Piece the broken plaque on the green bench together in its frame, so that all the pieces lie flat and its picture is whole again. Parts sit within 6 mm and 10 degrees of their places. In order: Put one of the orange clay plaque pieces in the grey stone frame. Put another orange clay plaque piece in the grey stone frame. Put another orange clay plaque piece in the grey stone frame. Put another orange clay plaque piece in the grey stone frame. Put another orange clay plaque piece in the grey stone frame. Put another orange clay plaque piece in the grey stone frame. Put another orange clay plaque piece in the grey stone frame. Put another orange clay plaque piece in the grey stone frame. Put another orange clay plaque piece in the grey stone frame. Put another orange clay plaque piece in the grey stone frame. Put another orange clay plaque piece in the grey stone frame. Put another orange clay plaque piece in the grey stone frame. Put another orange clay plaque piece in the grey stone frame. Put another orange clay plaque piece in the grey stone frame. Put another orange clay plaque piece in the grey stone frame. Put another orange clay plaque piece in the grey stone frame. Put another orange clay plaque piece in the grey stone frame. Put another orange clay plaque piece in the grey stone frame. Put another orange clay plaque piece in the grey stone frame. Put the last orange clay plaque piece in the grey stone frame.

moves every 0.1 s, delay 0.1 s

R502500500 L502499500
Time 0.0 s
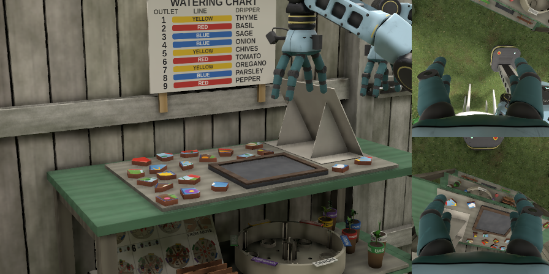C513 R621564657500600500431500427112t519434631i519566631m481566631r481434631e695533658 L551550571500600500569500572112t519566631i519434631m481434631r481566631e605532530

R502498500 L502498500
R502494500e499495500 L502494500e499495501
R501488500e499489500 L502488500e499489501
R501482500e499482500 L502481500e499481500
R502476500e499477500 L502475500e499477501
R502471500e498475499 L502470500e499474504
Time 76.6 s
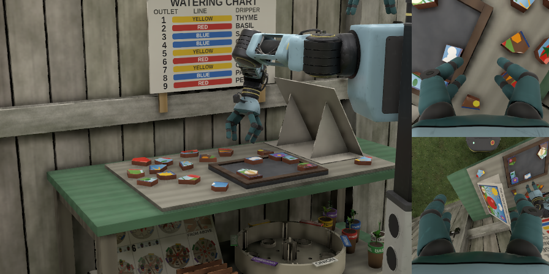C513 R628510715500600500401500488112t519434631i519566631m481566631r481434631e684480669 L528613725477592468420500560056t519536631i519464631m481464631r481536631e532535671

B493518501
B487531502
B483542502
B480549502
B478553503
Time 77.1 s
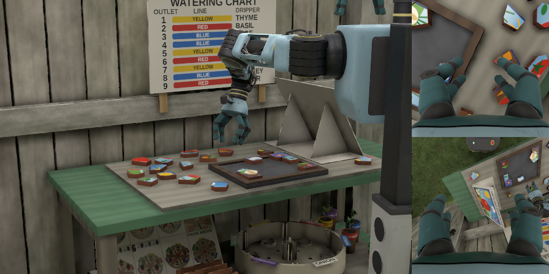C513 R614510707500600500401500487112t519434631i519566631m481566631r481434631e673479663 L514613717477592468420500559056t519536631i519464631m481464631r481536631e520535664

B478553503
B481549502
B484541502
B488531502
B493518501
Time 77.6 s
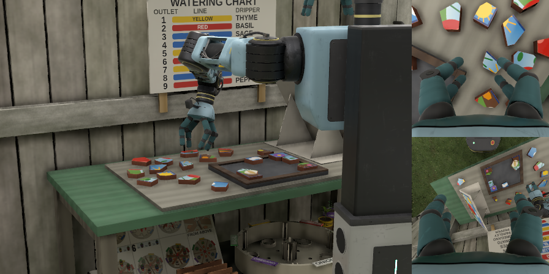C513 R586510693501600500401501486112t519434631i519566631m481566631r481434631e645480648 L487613702478592468419501559056t519536631i519464631m481464631r481536631e493535648

hold
hold
hold
hold
hold
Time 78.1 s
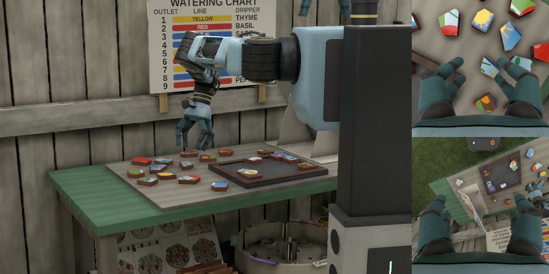C513 R587511693500600500401500486112t519434631i519566631m481566631r481434631e644480647 L487613702477592468419500559056t519536631i519464631m481464631r481536631e492535647

hold
hold
hold
hold
hold
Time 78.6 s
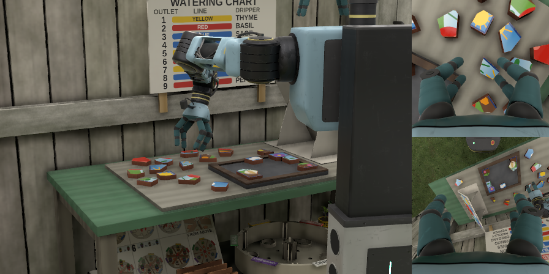C513 R586511693500600500401500486112t519434631i519566631m481566631r481434631e643480647 L486613701477592468419500559056t519536631i519464631m481464631r481536631e491535647

hold
hold
L500499499500501500500
L498502499500507499500
L492506500501518497500e493504494
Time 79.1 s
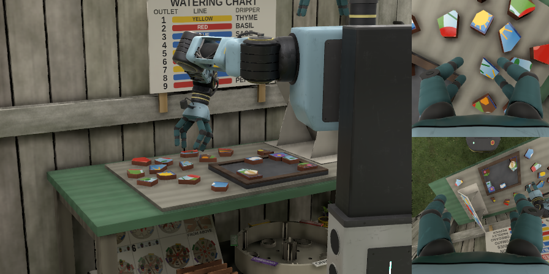C513 R586510692500600500401500486112t519434631i519566631m481566631r481434631e643480647 L486613701477592468419500559056t519536631i519464631m481464631r481536631e491535647

Re497503501 L484511501502533496500e484508487
L477512504504548496500e476511480
L473510509505560497500e472511474
L472503514505569501500e470511468
L474494518506572507500e470510464
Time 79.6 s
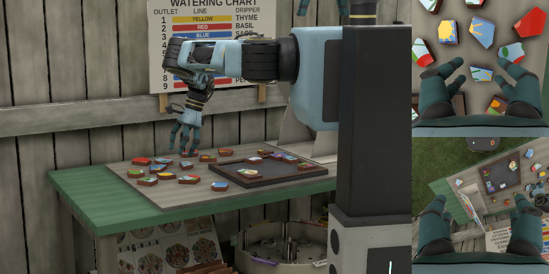C513 R586510692500600500401500486112t519434631i519566631m481566631r481434631e643480647 L476618705468594493479500598056t519536631i519464631m481464631r481536631e481539638

L477484520506570512500e473507465
L481478519506563516500e477505466
L485476516505551517500e482503470
L490479511505536514500e488502480
L496486506503520509500e494502489
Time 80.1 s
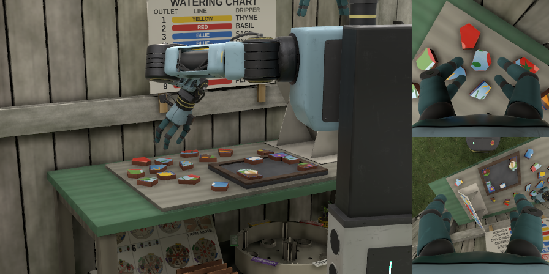C513 R586510692500600500401500486112t519434631i519566631m481566631r481434631e643480647 L468610714460586532561499579056t519536631i519464631m481464631r481536631e471541625

L499493502
hold
hold
hold
L499500499
L489507502
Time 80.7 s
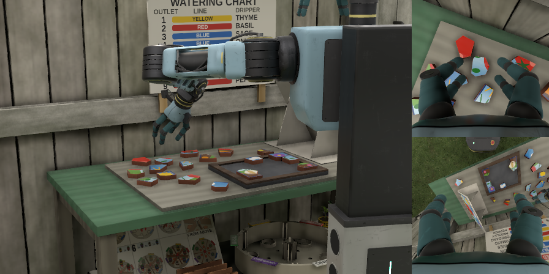C513 R586511692500600500401500486112t519434631i519566631m481566631r481434631e643479647 L467609715460584536567500574056t519536631i519464631m481464631r481536631e471541623

L475516505
L455524510
L441526514
L444522512
L459516509
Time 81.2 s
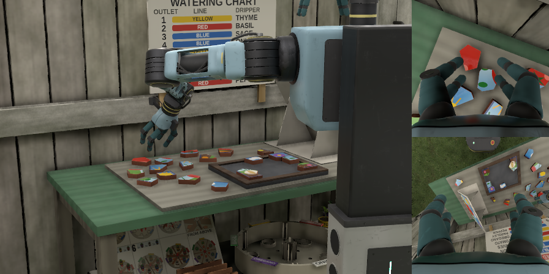C513 R586510692500600500401500486112t519434631i519566631m481566631r481434631e643479647 L451617719460584536567500574056t519536631i519464631m481464631r481536631e474545627

L478509504
L492505501
L498502499
L501501499
hold
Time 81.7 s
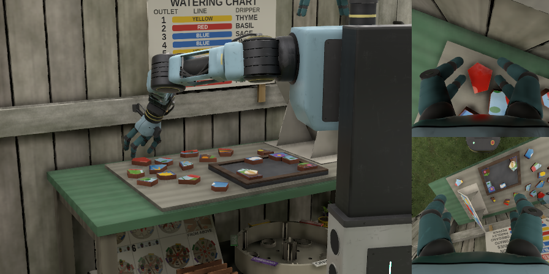C513 R586510692500600500401500486112t519434631i519566631m481566631r481434631e644479647 L443621721460584536567500574056t519536631i519464631m481464631r481536631e475547629

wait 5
L502498499
hold
hold
hold
L501504499
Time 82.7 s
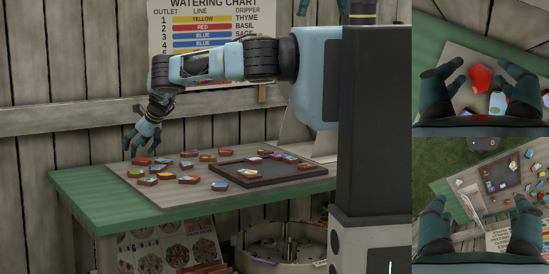C513 R586510692500600500401500486112t519434631i519566631m481566631r481434631e643479647 L443621721460584536567500574056t519536631i519464631m481464631r481536631e475547629

L501510499
L501513499
L501511499t500495500i500505500m500505500r500495500
L501507499
L502504499t500495500i500505500r500495500
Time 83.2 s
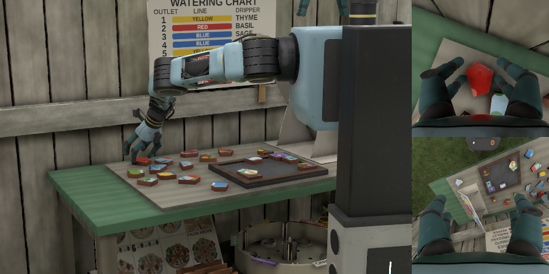C513 R586510692500600500401500486112t519434631i519566631m481566631r481434631e643479647 L443626721460584536567500574052t519534631i519466631m481466631r481534631e477549631

L502502499t500496500i500505500m500505500r500495500
Lt500498500i500503500m500503500r500497500
Lt500496499i500508499m500509499r500492499
L501499499t500492498i500513497m500515497r500486497
L501497499t500491498i500514496m500517496r500483496
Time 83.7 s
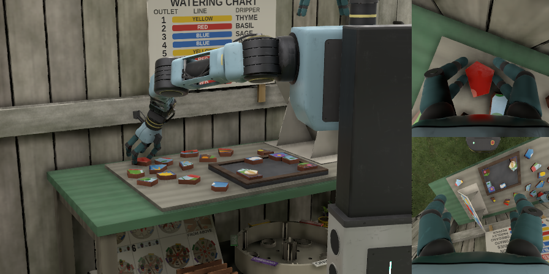C513 R586510692500600500401500486112t519434631i519566631m481566631r481434631e643479647 L443627721460584536567500574034t519526630i519476630m481469631r481530631e477550631

L501494499t500502501i500496501m500503500r500498500
L501489499m500503500r500498500
L503484498501502500500m500504500r500497500
L511480496501506500500m500505500r500496500
L524479493500513500500m500506500r500495500
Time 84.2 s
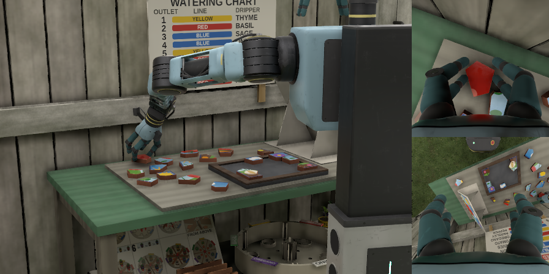C513 R586510693500600500401500486112t519434631i519566631m481566631r481434631e644479647 L444622721460584538569500573039t519528631i519473631m481469631r481531631e475548629

L546479489500524500500m500506500
L566481483500535500500m500507500r500494499
L580486480500543500500r500493499
L586493478500546500500m500507499e488492473
L587498477499547500500m500508499r500492499e492493480
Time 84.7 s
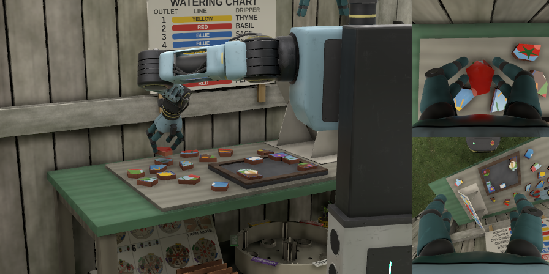C513 R586510692500600500401500486112t519434631i519566631m481566631r481434631e644479647 L471616715482583552595501532040t519528631i519472631m481470632r481531632e467543615

L588500477499547499500m500508498r500491498e495495487
L588500477499548499500m500509498e498498495
L587500476499548499500r500490498e500498501
L587499476500548499500
L587499475500547499500m500510498r500490498
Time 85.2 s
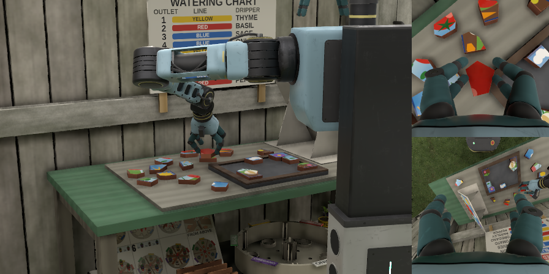C513 R586510692500600500401500486112t519434631i519566631m481566631r481434631e643480647 L504616706515584552595501470040t519528631i519472631m481470632r481531632e466542612

L587500475499547499500m500510497r500489498
L586500475499547499500m500511497
L581500476499544499500r500488497
L573500478500540499500
L556502483500531499500m500512497
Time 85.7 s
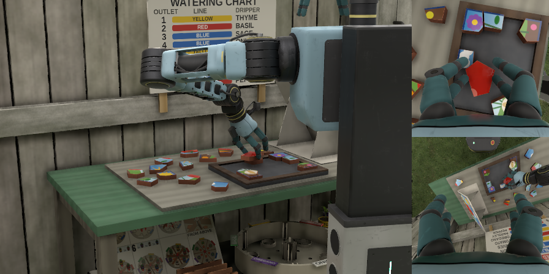C513 R586511693500600500401500486112t519434631i519566631m481566631r481434631e643480647 L543616694546584528551501414040t519528631i519472631m481470631r481530631e471544623

L539505487500521499500r500488497
L521506492500511500500m500513497r500487497
L509506496500505500500
Lm500513497r500486497
Lm500514497
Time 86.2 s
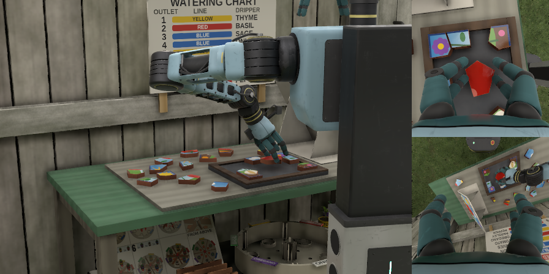C513 R586510692500600500401500486112t519434631i519566631m481566631r481434631e643480647 L553618691551584519534501406040t519528631i519472631m481470631r481530631e474546629

L501500499
Lr500485497
Lm500515497
Lr500484497
Lm500516497
hold
hold
Lm500517496r500483496
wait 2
Lm500518496r500482496
L501500499
hold
Lm500519496r500481496
Lm500519495r500481495
L500499499
L500499499499499501500m500520495r500480495
L499500499498498502500
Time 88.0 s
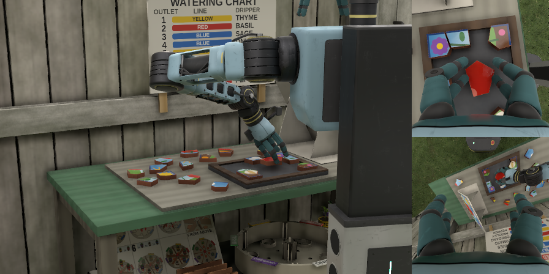C513 R586510692500600500401500486112t519434631i519566631m481566631r481434631e643480647 L553619691551584519534500406040t519528631i519472631m481470631r481530631e475546629

L499501499
L500502499m500521495e501496503
L501504499500499500500m500521494r500479494
L501507500
L501509499m500522494
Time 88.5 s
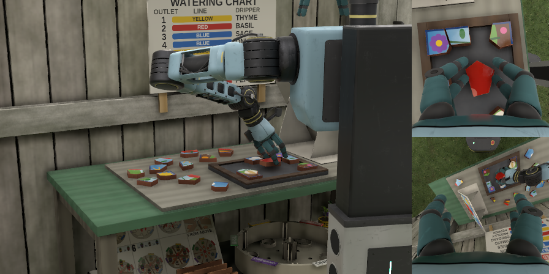C513 R586510692500600500401500486112t519434631i519566631m481566631r481434631e643480647 L553621691549585518536499407040t519528631i519472631m481470631r481530631e475546630

L501509499
L501507499r500478494
L501504499t500506500i500494500m500516495r500484495
L501502499t500510500i500490500m500511497r500489497
Lm500510497r500491497
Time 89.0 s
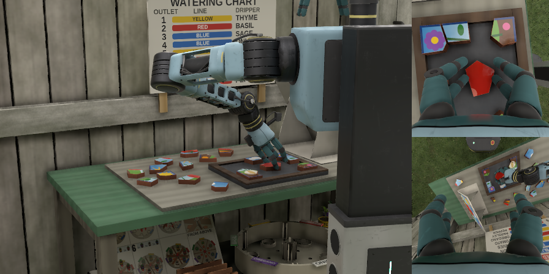C513 R586510692500600500401500486112t519434631i519566631m481566631r481434631e643480647 L553624691549585519536500407049t519533631i519468631m481470631r481530631e476547630

Lm500508497r500492497
Lm500507498r500493498
Lm500505498r500494498
Lm500504499r500496499
Lm500503500r500497499
Lm500502500r500498500
Lm500500501r500499500
Lm500499500r500501500
Lm500498500r500502500
Lm500497501r500503501
Lm500496501r500504501
Lm500495501r500505501
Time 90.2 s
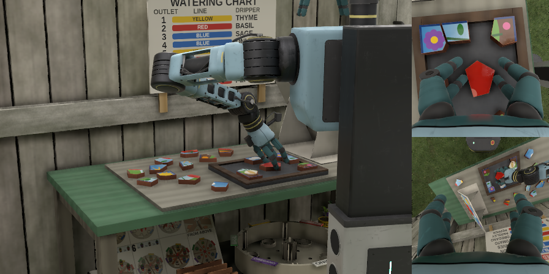C513 R586510692500600500401500486112t519434631i519566631m481566631r481434631e643480647 L553624691549585519536500407059t519538631i519462631m481466631r481534631e476547630

hold
Lm500498500
hold
L501499499
L501496499
L501491499
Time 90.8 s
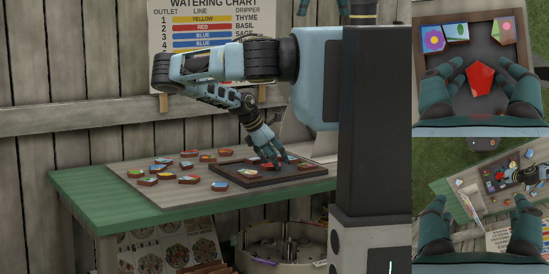C513 R586510692500600500401500486112t519434631i519566631m481566631r481434631e643480647 L553623691549585519536499407059t519538631i519462631m481462631r481538631e476547630

L501486499
L500482501500499500500t500499500i500501500m500501500r500499500
L495482508500495500500t500496499i500507499m500507499r500493499
L488485520500489500500t500499500i500501500m500501500r500499500
L476490540500478500500t500495499i500507499m500507499r500493499
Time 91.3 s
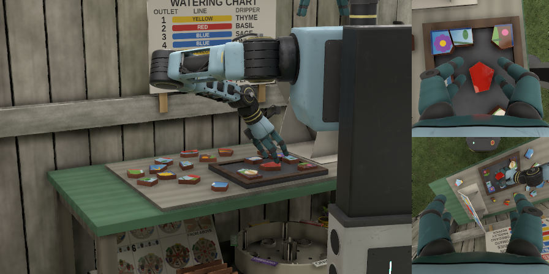C513 R586510692500600500401500486112t519434631i519566631m481566631r481434631e643480647 L552618692549585520539499408054t519536631i519465631m481465631r481535631e475545629

L465495558501467500500t500500501i500499500m500499500r500501500
L457498569501460500500
L454499573501458500500e516498521
L453499574502457500500
L454499573502457501500
